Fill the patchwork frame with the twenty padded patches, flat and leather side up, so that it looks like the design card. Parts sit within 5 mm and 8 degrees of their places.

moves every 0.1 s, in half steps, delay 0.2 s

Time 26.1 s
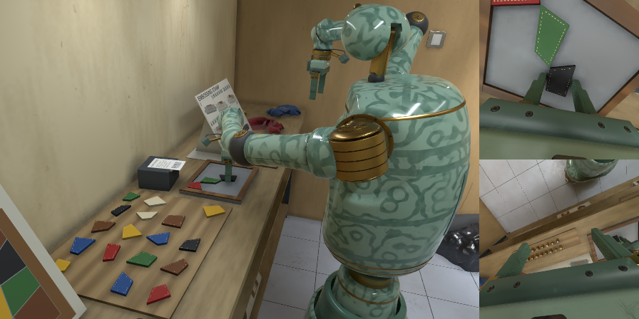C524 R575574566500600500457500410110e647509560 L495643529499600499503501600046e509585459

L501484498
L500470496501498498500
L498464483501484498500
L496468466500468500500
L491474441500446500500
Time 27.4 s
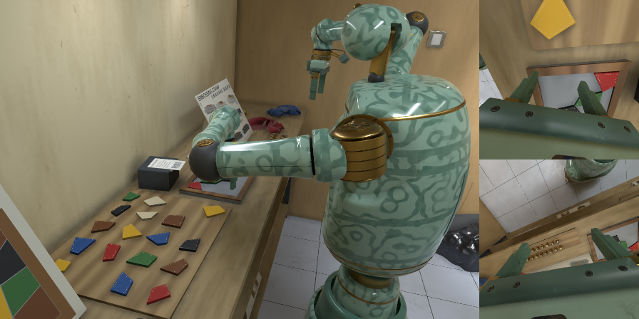C524 R575574566500600500457500410110e647509560 L491634495499600501411499546071e488580426

L491512416499420497500
L491516432497436496500
L493516449498454499500
L496514469498470499500
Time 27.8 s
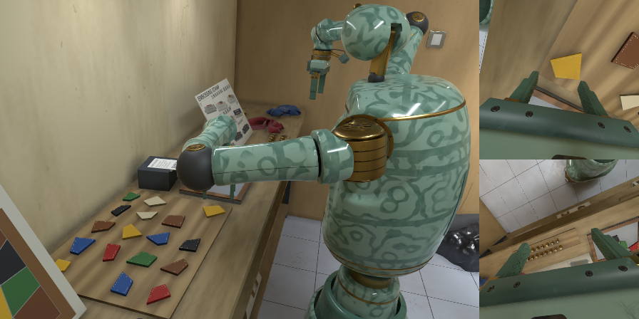C524 R575574566500600500457500410110e647509560 L490636476499600500401499487071e484576407

L500510484498484499500
L499506493
L499502497500498500500
hold
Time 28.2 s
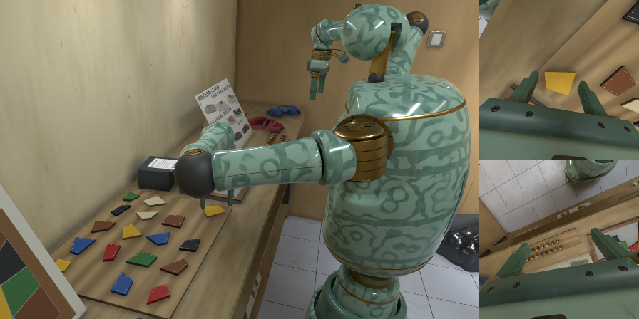C524 R575574566500600500457500410110e647509560 L489638471500600499405499468071e484576400

hold
L503512499
L503524499
L501528498
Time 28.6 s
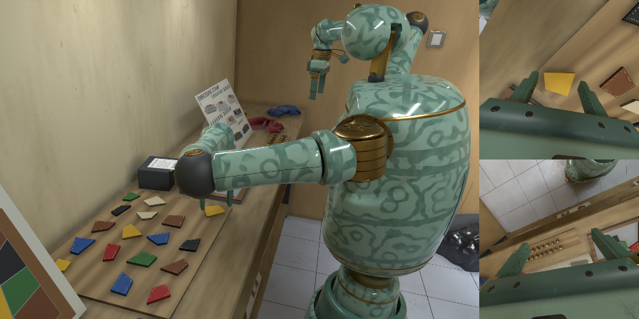C524 R575574566500600500457500410110e647509560 L489639471500600499405499468071e484576400

L500522500
L500514500
L500506500500500500495
hold
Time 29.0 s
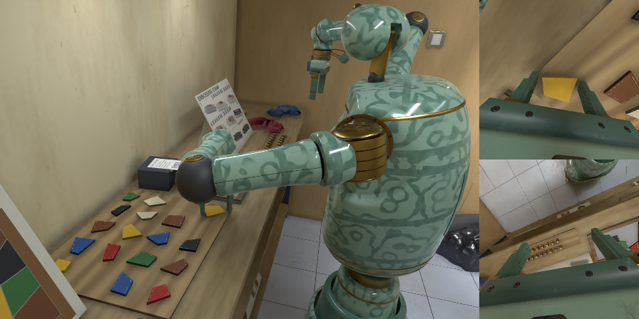C524 R575574566500600500457500410110e647509560 L489644471500600499405499468071e485579400

L501498498500500500495
hold
L500500500500500500495
hold
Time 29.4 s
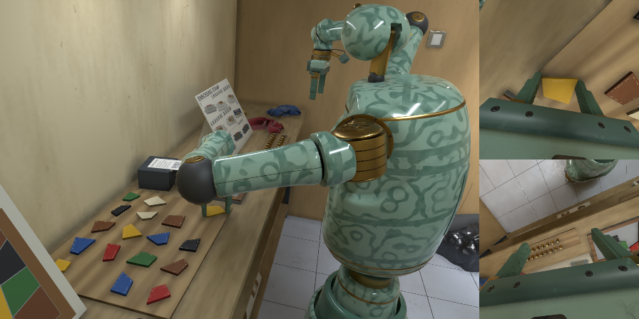C524 R575574566500600500457500410110e647509560 L489644470500600499405500468061e485580400

L502498501
L503488499500500500495
L500478500500502500500
L498470508500516500500
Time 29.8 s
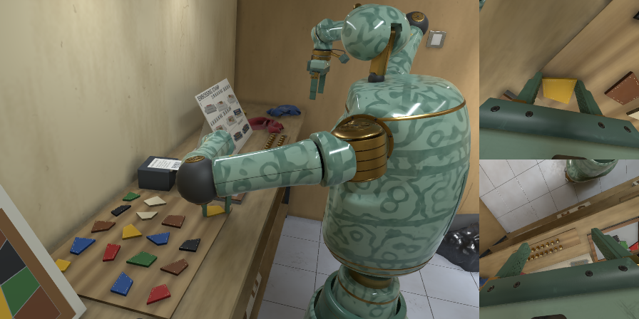C524 R575574566500600500457500410110e647509560 L489644470500600499405500468058e485580400

L499466520500534500500
L498468533500556500500
L495474543500574500505
L494482549500588500500
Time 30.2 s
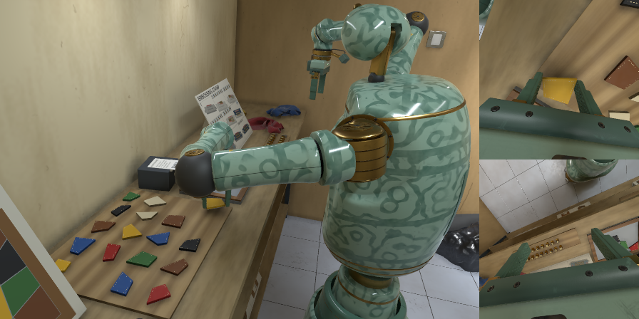C524 R575574566500600500457501410110e647509560 L488638473500600499401500484058e484577402

L494492554502598501500
L495498556502600501500e510530553
L495498556501600503500
L495498556501600503500
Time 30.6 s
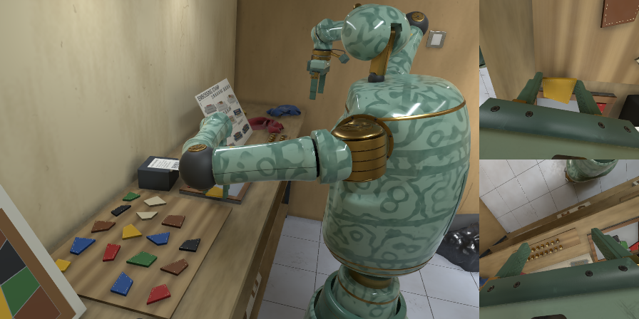C524 R575574566500600500457501410110e647509560 L487635484500600499412501547058e485578411

L495498556502602501500
L495500556502600501500
L493502555502598501500
L495508552502592501500
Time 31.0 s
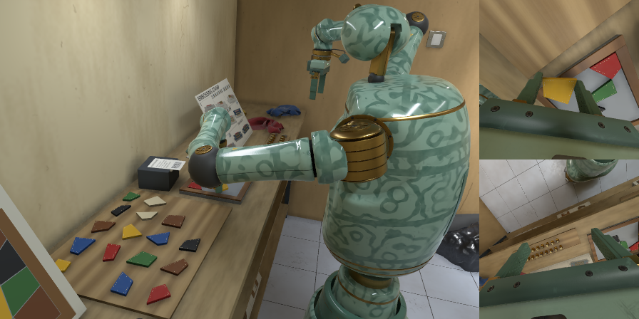C524 R575574566500600500457501410110e647509560 L486635496500600499466501594058e488583423

L496514546502582501500
L496518537501566503500
L497520526501548503500
L499516515502530501500
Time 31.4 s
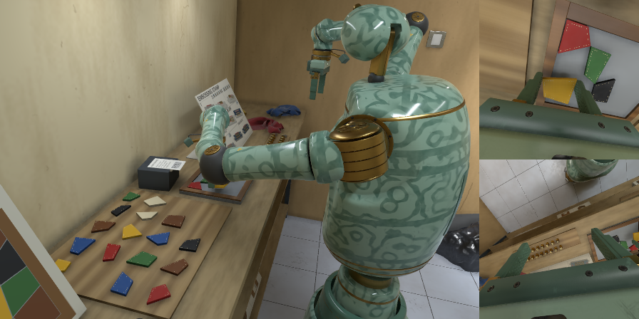C524 R575574566500600500457501410110e647509560 L485637506501600499528501596058e493587434

L498512508502516501500
L500506504502508501500
hold
hold
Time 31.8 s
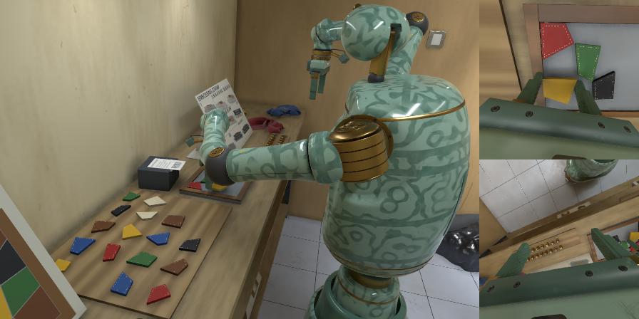C524 R575574566500600500457501410110e647509560 L484640509500600499547501588058e496589439

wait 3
L499500497
L498504499500498500500
L500508500
L500508500
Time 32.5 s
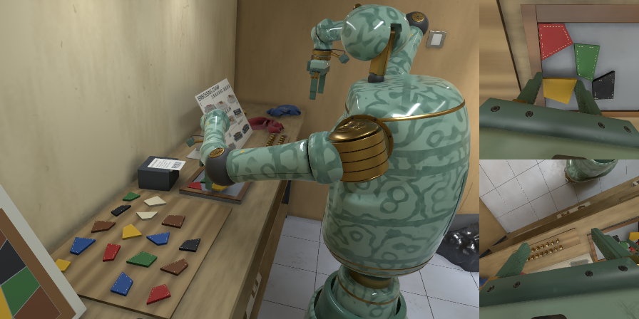C524 R575574566500600500457500410110e647509560 L484640509499600499547501588058e496590439

L501506498
L501502498500500500510
L500500500500500500508
hold
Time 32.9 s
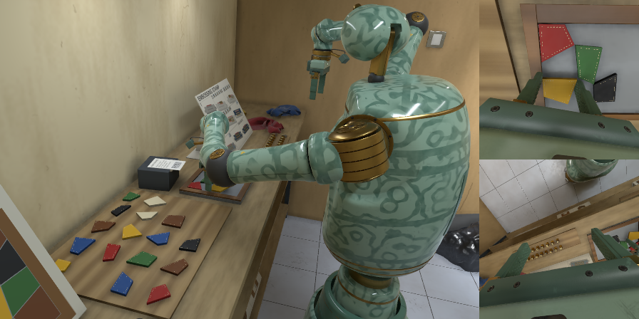C524 R575574566500600500457500410110e647509560 L484642509500600499547501588058e496591439

hold
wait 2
L501498498
L501488498
L500478496
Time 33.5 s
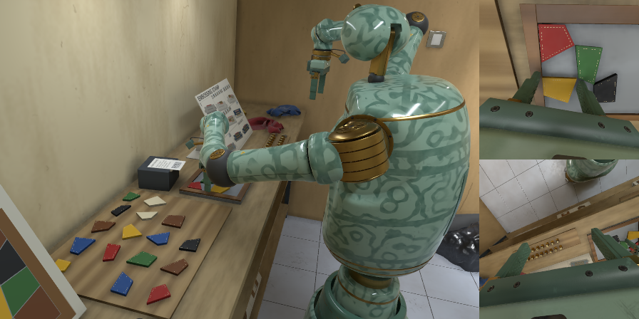C524 R575574566500600500457500410110e647509560 L484642509500600499547501588066e496591439

L493470480500502500500
L484470457
L472474426500504500500
L463480400498506499500
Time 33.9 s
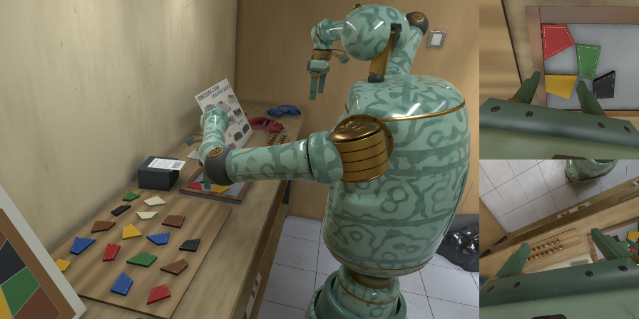C524 R575574566500600500457500410110e647509560 L483638508500600499547501588066e495589437

L456488383498506499500e475504394
L454494375498506499495e485508385
L453498372498506499500
L452500370498506499500
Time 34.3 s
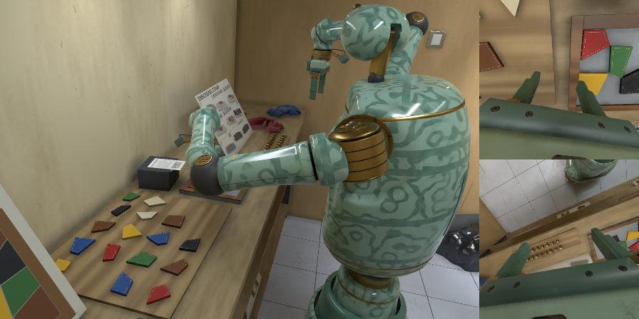C524 R575574566500600500457500410110e647509560 L476634489499600500550501587066e489588419

L450502369498508499500
L450502369498508499500
L452500370500506500500
L454500371500506500500
